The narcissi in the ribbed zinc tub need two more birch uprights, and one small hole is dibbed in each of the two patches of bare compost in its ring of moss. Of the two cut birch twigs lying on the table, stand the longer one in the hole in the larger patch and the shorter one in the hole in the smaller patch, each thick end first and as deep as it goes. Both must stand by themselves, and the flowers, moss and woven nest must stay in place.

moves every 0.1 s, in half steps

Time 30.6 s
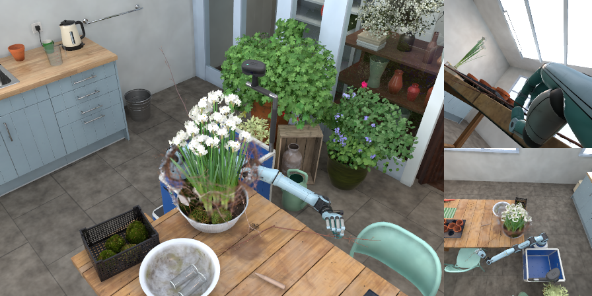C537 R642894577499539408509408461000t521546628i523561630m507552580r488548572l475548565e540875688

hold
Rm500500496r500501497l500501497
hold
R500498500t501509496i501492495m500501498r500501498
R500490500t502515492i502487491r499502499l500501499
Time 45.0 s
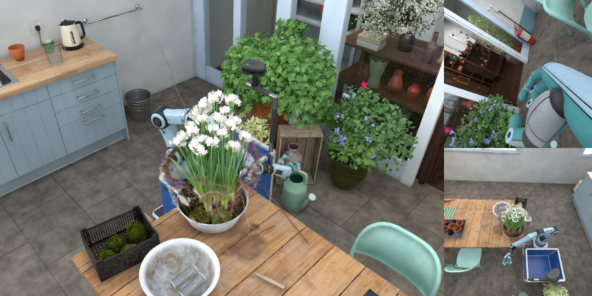C537 R600869704559504581577527443017t520532628i521580630m507552588r488548578l475547571e463804722

R392474573525496496500e422456545
R391490581526494500500
R392506585527490506500
R392518585530488513500
R392528585532486519500
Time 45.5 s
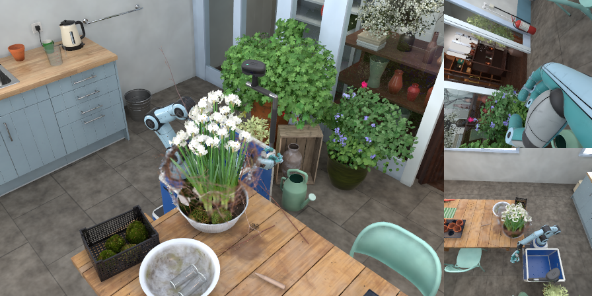C537 R577866720557489581578539451017t520532628i521580630m507552588r488548578l475547571e446796732

R392534585531484523500
R396530587531480525500
R399526590532476529500
R405510595530474529500
R408500599528472529500
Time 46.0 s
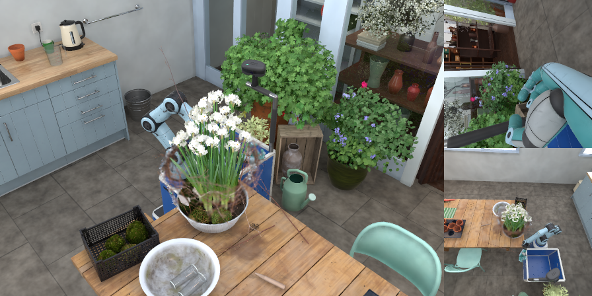C537 R555871739551479584573562471017t520532628i521580630m507552588r488548578l475547571e434791739

R411484604525468524500e445474528
R413476604521468523500
R414468602517466519500
R414464600515466519500
R414462598514466516500
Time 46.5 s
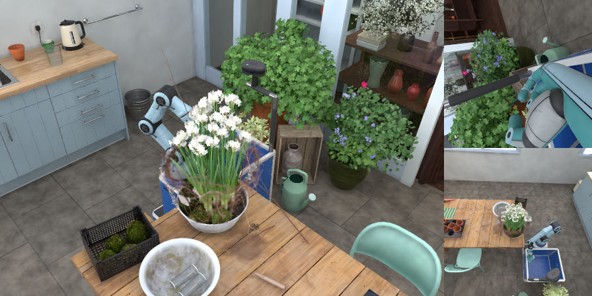C537 R536866760538473589565576496017t520532628i521580630m507552588r488548578l475547571e420786746

R412460598514466516500
R409460595512466514500
R405460591510464514500e426496511
R402460586510464514500
R400460584508464513500
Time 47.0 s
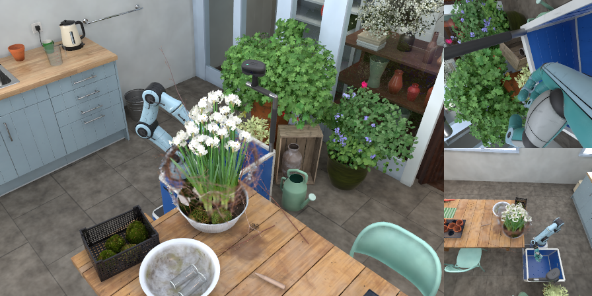C537 R516857780520468592555582517017t520532628i521580630m507552588r488548578l475547571e404784749

R397462579508464513500e415514497
R394462575508464513500e412518491
R388462570506464511500
R387462566506464511500
R382462559506462511500
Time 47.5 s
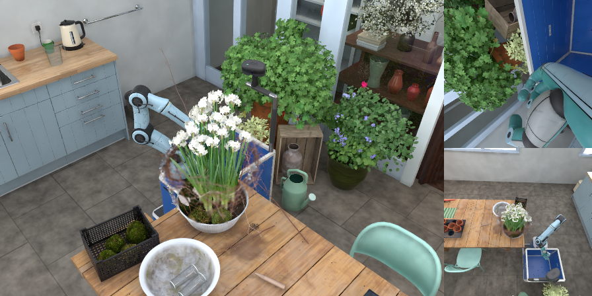C537 R493849796502463593541585533017t520532628i521580630m507552588r488548578l475547571e384787747

R381462553504462511500e421524464
R378462546503462509500e410548456
R377460540503462509500e411556448
R376458534503462509500e418552441
R375456526501462506500
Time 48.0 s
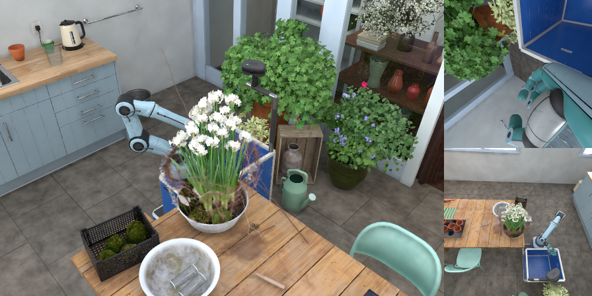C537 R466840806482459589525586544017t520532628i521580630m507552588r488548578l475547571e365797737

R374454517501462504500
R375450511499462504500
R376444504500464502500
R381434498498466502500
R398418493496470501500
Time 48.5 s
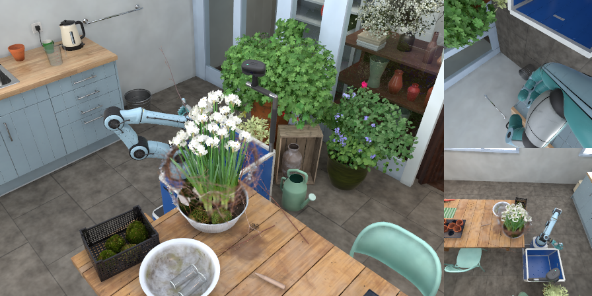C537 R439829808462458582511586549017t520532628i521580630m507552588r488548578l475547571e350807720

R418400492493478503500
R458382496491490505500
R494372501491502507500
R533372509491512509500
R557378513493520509500
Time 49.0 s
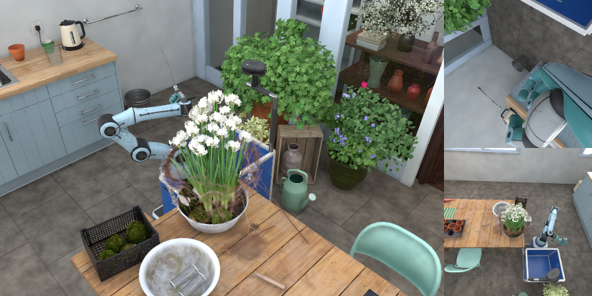C537 R431806807460461583505589544017t520532628i521580630m507552588r488548578l475547571e346808709

R577388514495524509500
R583400513495526509500
R575420509497524508500
R558444507499518506500
R534468503501512504500
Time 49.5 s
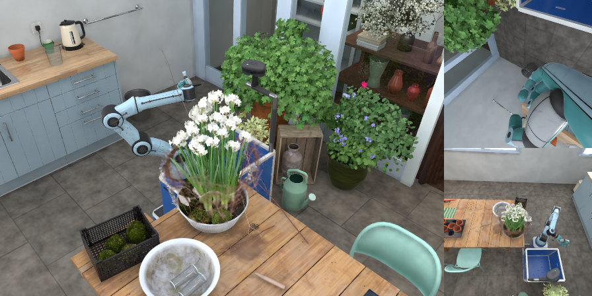C537 R447786810476463590507592540017t520532628i521580630m507552588r488548578l475547571e352798716

R516486502
hold
hold
hold
hold
R504500501498500500500
